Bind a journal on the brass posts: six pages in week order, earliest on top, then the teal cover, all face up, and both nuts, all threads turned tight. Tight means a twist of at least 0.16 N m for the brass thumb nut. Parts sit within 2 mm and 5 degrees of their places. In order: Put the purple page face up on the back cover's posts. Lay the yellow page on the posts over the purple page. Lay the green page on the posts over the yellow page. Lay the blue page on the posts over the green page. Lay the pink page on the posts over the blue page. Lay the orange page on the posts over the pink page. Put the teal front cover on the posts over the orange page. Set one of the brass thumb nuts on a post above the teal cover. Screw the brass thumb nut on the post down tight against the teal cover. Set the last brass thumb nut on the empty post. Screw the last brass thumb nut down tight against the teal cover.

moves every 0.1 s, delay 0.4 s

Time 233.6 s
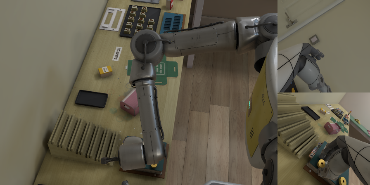C549 R494781413500600500506500600028t515529634i526572636m507573635r489544571e510690462 L483701339433488573573502568104t509510633i525388635m506387635r489387631e567678251

R501500501500500501500i499498499m500495500
Ri500499499m500494500
R501500500500500500500t500503499i500496499m500498499
Rt501514496i499491498m499494497r500500499
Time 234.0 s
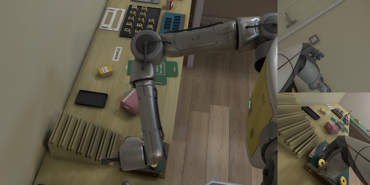C549 R494781413500600500506500600021t515531635i526567636m507569635r489544571e510690462 L483701339433488573573502568104t509510633i525388635m506387635r489387631e567678251

Rt503526492i498485496m499489495r500500497
R501500500t503532488i497482494m499485493
Rt503531488i496483493r500500497
R501500500500502500500t503531488i496482493m499485493r500500497
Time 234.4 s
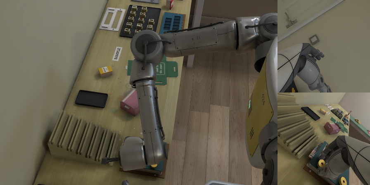C549 R494781414499600500506500600019t515530635i526566636m507565636r489544571e510690462 L483701339433488573574502568104t509510633i525388635m506387635r489387631e567678251

R501500500499510500500t503531488r500500497
R501500500499521500500t503530488m499486493r500501497
R500500501499535500500t503530488r500501497
R500500501500546500500t503531488r500501497
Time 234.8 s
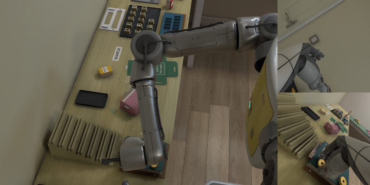C549 R494781413500600501506499600015t516533634i527564636m507564635r489544568e510690461 L483701339433488573573502568104t509510633i525388635m506387635r489387631e567678251

R500500501500551500500t503531488r500501497
R500500501499552500500t503531488e503511513
R500500502499552500500t503531488r500501498
R500500502499553500500t503531488i495482493
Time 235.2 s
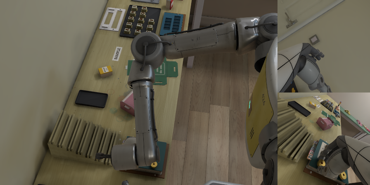C549 R494781413499600500535500594015t516533634i527564636m506563635r489545564e510693462 L483701339433488573573502568104t509510633i525388635m506387635r489387631e567678251

R501500502499553500500t503531488m500487494r500501499e506507534
R501500502499551500500t503531488
R501500502499547500500t503531488
R501500502499543500500t503531488e510504537
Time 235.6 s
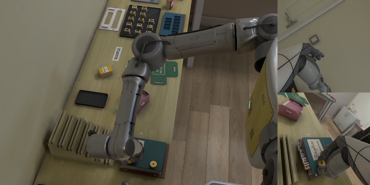C549 R494781413499600501585500553015t516533634i527564636m506563635r489546561e512698467 L483701339433488573573502568104t509510633i525388635m506387635r489387631e567678251

R502500502499537500500t503531488
R502500502499532500500t503531488
R502500502499529500500t503531488
R502500502499526501500t503531488e509499524
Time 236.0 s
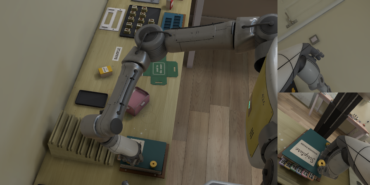C549 R494781414500600501597501474015t516533634i525564636m507563635r489547560e514700482 L483701339433488573574502568104t509510633i525388635m506387635r489387631e567677251

R502500502499516501500t503531488
Rt503531488
Rt502531488
Rt502531488
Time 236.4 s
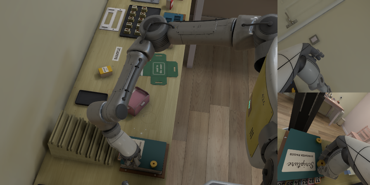C549 R494781414500600501573501432015t516533634i525564636m507563635r489547560e519701495 L483701339433488573574502568104t509510633i525388635m506387635r489387631e567677251

R502500502500502500500t502531488
R502500502500511500500t502531488
R502500503500522500500t502531488
R501500503500535501500t502531488
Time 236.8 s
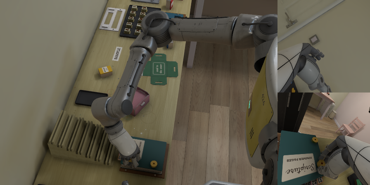C549 R494781414500600500563500422015t516533634i525564636m507563635r489547560e520700499 L483701339433488573573502568104t509510633i525388635m506387635r489387631e567677251

R502501503501543501500t502531488
R502501503500543501500t502531488
R503500502499540500500t502531488
R503500502499535500500t502531488i497482493
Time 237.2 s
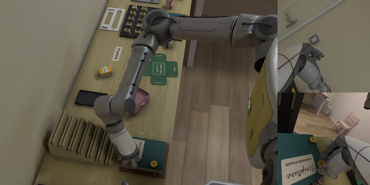C549 R494781414500600500554500416015t516533634i525564636m507563635r489547560e522700503 L483701339433488573574502568104t509510633i525388635m506387635r489387631e567677251

R503500502499530501500t502531488
R503500502499519501500t502531488
R503499501500509501500t502531488
R503500501t502531488
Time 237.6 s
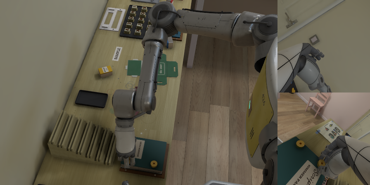C549 R494781414500600501493501400015t516533634i525564636m507564636r489547560e528701513 L483701339433488573574502568104t509510633i525388635m506387635r489387631e567677251

Rt502530488
Rt502530488
R503499501500503500500t501530488
R503499501500513500500t501530488
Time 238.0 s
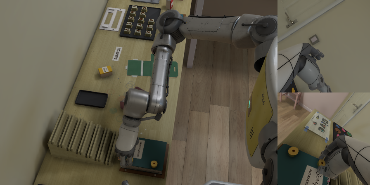C549 R494781414500600500464500407015t516533634i526565636m507565636r489547560e535712517 L483701339433488573574502568104t509510633i525388635m506387635r489387631e567677251

R503500501500523500500t501530488
R503500501500533500500t501530488
R503500501500537500500t501531488
R503499500500535501500t501530488m498484492
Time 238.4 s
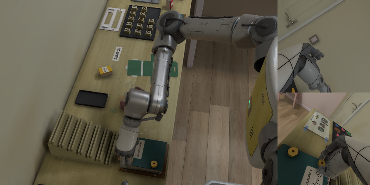C549 R494781414500600500462500407015t516533634i526565636m507565636r489547560e536713517 L483701339433488573574502568104t509510633i525388635m506387635r489387631e567677251

R502500501500531501500t501529488m498483492
R502500501500528500500t501529488
R502499501500523500500t501529488
R502499501501513500500t501529488
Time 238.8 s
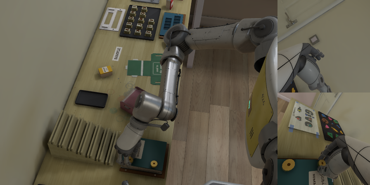C549 R494781414500600500428500431015t516534634i526564636m508566636r489547560e545729514 L483701339433488573574502568104t509510633i525388635m506387635r489387631e567677251

Rt501528489
Rt500528489
Rt500528489
R502499501500502500500t500528489
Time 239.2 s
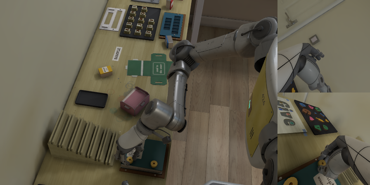C549 R495781414500600499407500464014t516534634i526563636m506566636r489547560e550741506 L483701339433488573573502568104t509510633i525388635m506387635r489387631e567677251

R502499501500507500500t500528489
R502499501500513500500t500528489e501508488
R502499501500519500500t500528489
R502499501500521500500t500528489
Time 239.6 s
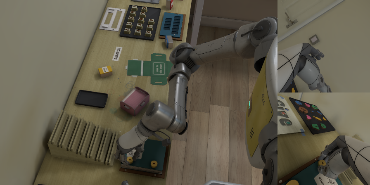C549 R495781414500600500406500467014t516534634i526563636m506566636r489547560e550742505 L483701339433488573573502568104t509510633i525388635m506387635r489387631e567678251

R502499501501521500500t500528489
R502499501501518500500t500528489
R502499501500511500500t500528489
Rt499528489
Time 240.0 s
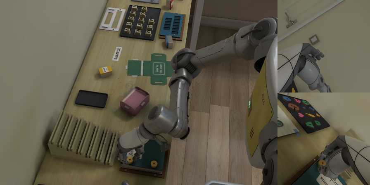C549 R495781414500600500401500487014t516534634i526563636m506566636r489547560e551745501 L483701339433488573573502568104t509510633i525388635m506387635r489387631e567677251

Rt499528489
Rt499528489
R502499501501503500500t499528489
R502499501500507500500t499528489e498502492
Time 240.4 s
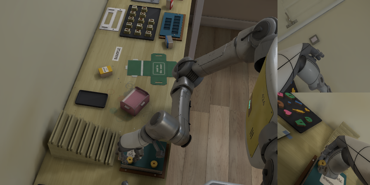C549 R494781414500600500400500506014t516534634i526563636m506566636r489547560e552750493 L483701339433488573573502568104t509510633i525388635m506387635r489387631e567678251

R502499501500512500500t499528489
R502499501500517500500t499528489
R502499501500520500500t499528489
R502499501500521500500t499528489
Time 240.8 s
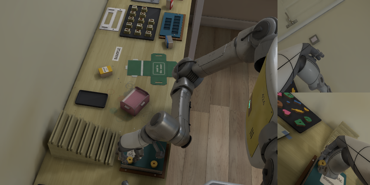C549 R494781414500600500400500507014t516534634i526563636m506566636r489547560e552750493 L483701339433488573573502568104t509510633i525388635m506387635r489387631e567678251

R502499501500517500500t499528489
R503499501501510500500t498528489
Rt498528489
Rt498528489m499482491
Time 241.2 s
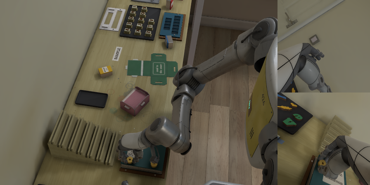C549 R494781414499600500405500532014t516534634i526563636m506566636r489547560e553754486 L483701339433488573573502568104t509510633i525388635m506387635r489387631e567678251

Rt498528489
Rt498517494i498490496m500489495
Rt500503499i500498499m501498499
Rt500499500i500501500m501501500
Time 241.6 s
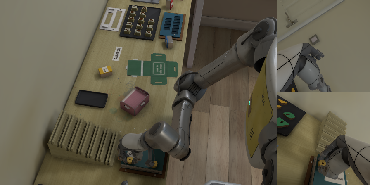C549 R494781414499600500409499542014t516534634i526563636m506566636r489547560e554756480 L483701339433488573573502568104t509510633i525388635m506387635r489387631e567678251

hold
Rt500499500i499500500m500500499
Rt500499500i499500500m500500499
Rt499496500i499503500m500503500
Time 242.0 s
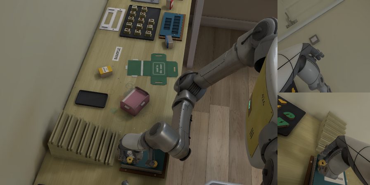C549 R495781414499600501409499542016t516534634i527564636m506567636r489547560e554756480 L483701339433488573574502568104t509510633i525388635m506387635r489387631e567678251

Rt499493500i500510499m500506499r500498504
Rt499494500i499511498m500506499r500499505
Rt500498500i498510498m500503499r500499506
Ri499502500r500499506
Ri500498501m500499500r500499505
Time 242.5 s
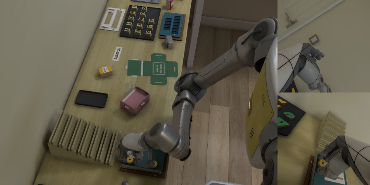C549 R495781413499600501410499543020t516532634i527566636m506570636r489547560e554756480 L483701339433488573573502568104t509510633i525388635m506387635r489387631e567678251

Rr500499504
hold
Re497497501
Rr500499501
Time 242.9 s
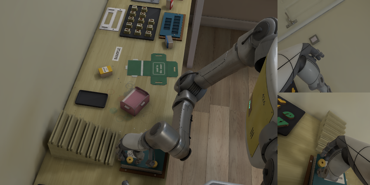C549 R495781414500600501410499543033t515527634i525577634m506575635r489545567e554756480 L483701339433488573574502568104t509510633i525388635m506387635r489387631e566678251

R501497501499496500500
R501496501499486500500
R500495501500473500500
R500495501500459500500e491476548
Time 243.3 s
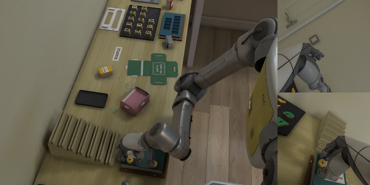C549 R495781414500600501410499543031t515527634i526574635m506574635r489544571e554755480 L483701339433488573574502568104t509510633i525388635m506387635r489387631e567678251

R501495502500450500500e489466558
R502495502499447500500e489459557
R501495502499446500500e487453551
R501496501499445499500e482447542
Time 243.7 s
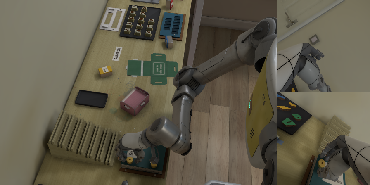C549 R495781414500600500405500530031t515527634i526574635m506574635r489543571e553753487 L483701339433488573574502568104t509510633i525388635m506387635r489387631e567678251

R501498501499445499500e474439531
R500498501498446499500
R500498502498447499500
R499498503499451499500e458427487
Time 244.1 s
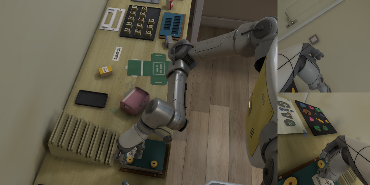C549 R495779414499600502413500451031t515527634i526574635m506574635r489543571e547736509 L483701340433488573574502568104t509510633i525388635m506387635r489387631e567678251

R498497503500455499500
R498497501500454499500
R500497499499452499500
R502497498499449499500
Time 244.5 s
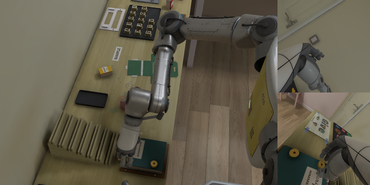C549 R495779414499600502465501406031t515527634i526574635m506574635r489543571e533709517 L483701339433488573573502568104t509510633i525388635m506387635r489387631e567677251

R502498499500447499500
R501498499501446499500
R501498499501446499500e482500446
R501498499501445499500
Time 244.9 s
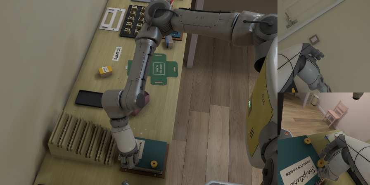C549 R494779414498600501541501409031t515527634i526574635m506574635r489543571e522695506 L483701339433488573573502568104t509510633i525388635m506387635r489387631e567677251

R501499500501445500500e487494448
R501499500502446500500
R502499500502446501500
R502500500501445500500e496494467
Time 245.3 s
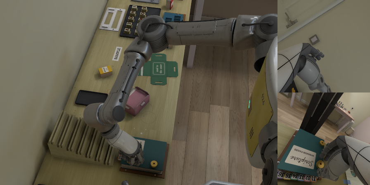C549 R494779414499600499589501454031t515527634i526574635m506574635r489543571e515698487 L483701339433488573573502568104t509510633i525388635m506387635r489387631e567677251

R501501500501445500500
R502502500501448501500
R502503500501451501500e498491487
R502503500501458501500
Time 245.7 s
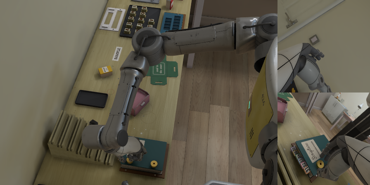C549 R494779414500600499592501540031t515527634i526574635m506574635r489543571e511696470 L483701339433488573573502568104t509510633i525388635m506387635r489387631e567678251

R501502500501467501500
R502502500500479500500
hold
hold
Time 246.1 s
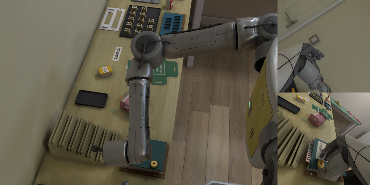C549 R494780414500600499546501589031t515527634i526574635m506574635r489543571e510692463 L483701339433488573573502568104t509510633i525388635m506387635r489387631e567678251

R500500502t500499500i500499500
R500501502t500503500i500496500m500497500
Ri500495500m500496500
Ri500495500m500496500
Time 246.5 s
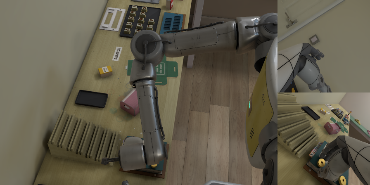C549 R495781413500600500506500600031t515527634i526574635m506574635r489543571e510690462 L483701339433488573574502568104t509510633i525388635m506387635r489387631e567678251

R501500501500500501500t500503500i500495500m500496500
Rt500503501i500495500m500496501
Ri500494500m500496501
Rt500498500i500494500m500495500
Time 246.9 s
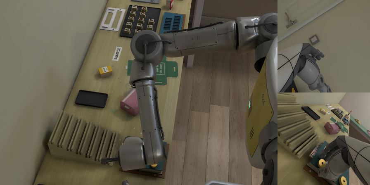C549 R494781414500600500506500600026t515529634i526571635m506572635r489543571e510690462 L483701339433488573574502568104t509510633i525388635m506387635r489387631e567678251

Rt500502499i499498499m500499499
Rt501515496i499494498m500494497r500501498
Rt503527491i498490496m500490495r500500497
Rt504533487i497485494m500486493
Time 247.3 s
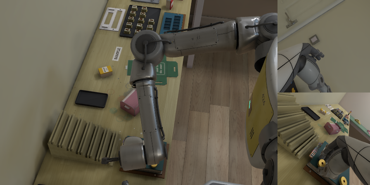C549 R494781414499600500506500600020t515531635i526567636m506568636r489543571e510690462 L483701339433488573574502568104t509510633i525388635m506387635r489387631e567678251

R501500501500502500500t503531487r500500497
R501499501500511500500t503530488i497485494r500500497
R502499501500522500500t503530488r500500497
R501499501499530500500t503527490i498487495m498487494r500501497
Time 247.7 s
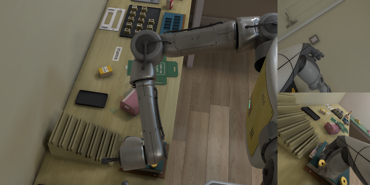C549 R494781414499600500506500600017t516532634i526565636m506566635r489544570e510690462 L483701339433488573573502568104t509510633i525388635m506387635r489387631e567678251

R501499500499534500500t502523492i498490496m498488495r500501497
R501499501500532500500t502525491i497489496m499487495r500501497
R502499501500527500500t503528489i497488495m500485493r500501497
R502499501500516500500t503528488i497487495
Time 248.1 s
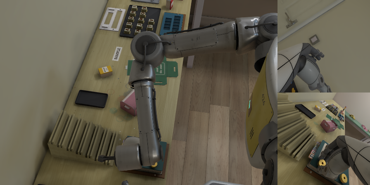C549 R494781414499600501522499597015t516534634i526564635m508566635r489543566e510692462 L483701339433488573573502568104t509510633i525388635m506387635r489387631e567678251

Rt503529488r500501498
Rt503529488r500501499
R501499501499501500500t503529488m498485493r500501499
Rt504530488
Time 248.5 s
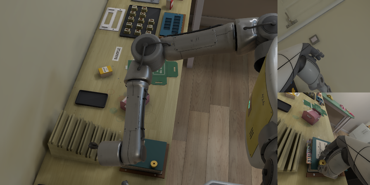C549 R494782414499600501562500578012t516536633i526563634m507565635r489545562e511696463 L483701339433488573573502568104t509510633i525388635m506387635r489387631e567678251

Rt504530488
R502499500500503500500t504530488e499497496
R502499500500508500500t504530488e500499499
R502499501500513500500t504530488
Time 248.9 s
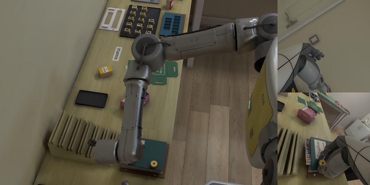C549 R494781414500600500566500575013t516535634i527563635m507566635r489546560e511696464 L483701339433488573573502568104t509510633i525388635m506387635r489387631e567678251

R502499501500516500500t504530487
R502499500500517500500t504531487
R502499500499516500500t504531487
R503500500499510500500t504529488m500484493
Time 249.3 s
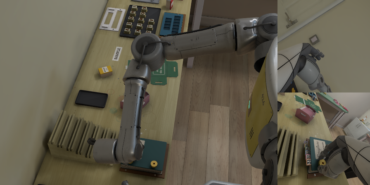C549 R494781414500600500570500571014t516535634i527563635m505566635r489546560e511695464 L483701339433488573573502568104t509510633i525388635m506387635r489387631e567678251

Rt504529488m500483493
R503499499500501500500t504530488i497489496
Rt504530487m501482492
Rt503523491i498492497m501486494
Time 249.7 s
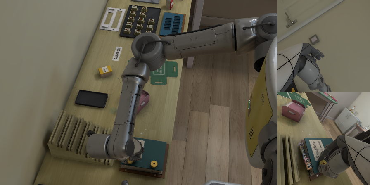C549 R494781414500600501584500554011t516536633i526561634m505566635r489546560e511697467 L483701339433488573574502568104t509510633i525388635m506387635r489387631e567677251

Rt501508498i499497499m500495498
Rt500500499i500500499m499500500
Rt500500499i500501500
Rt500501500m499501500
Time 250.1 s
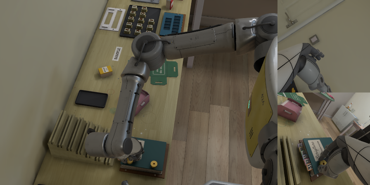C549 R493781414500600501586500551012t516535634i526560634m506567635r489546560e512697467 L483701339433488573574502568104t509510633i525388635m506387635r489387631e567677251

Rt500501500i500501500m499501500
Rt500499500i500504500m499504500
Rt499495500i500510500m500508500r500499503
Rt499493500i500513500m501508500r500498506
Rt499494500i499511501m502505500r501497507
Rt500498500i499504501m502501500r500498507
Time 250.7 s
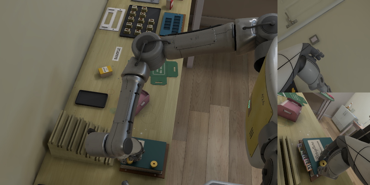C549 R494781414500600501586500550016t516532634i526561634m505568635r489546560e512697467 L483701339433488573574502568104t509510633i525388635m506387635r489387631e567677251

Rm501498500r500499505
Rt500501500
Rt500501500r500500502
R501498501500498501500i500499500
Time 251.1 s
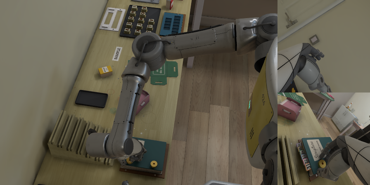C549 R494781414500600500586500550031t515527634i526572634m505576635r489545564e512697467 L483701339433488573573502568104t509510633i525388635m506387635r489387631e567677251

R501496500500490500500t500504499i500498499m500498499
R501495500500480500500t500501500i500499500m501500500
R502495500500467500500e497489487
R502495501500457500500i500501501
